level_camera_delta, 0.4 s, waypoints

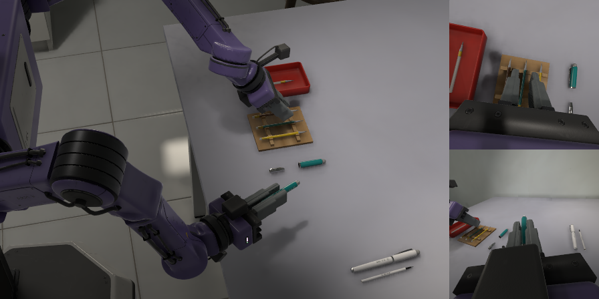R 89 1088 850, 80 1 60, 60 -8 -80, 10. L 122 1174 1154, 56 82 12, 21 0 -98, 20. Camera 1983, 0 75 66, 100 1 0

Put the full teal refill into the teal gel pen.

R500500500500500500490 L508516500500499500500
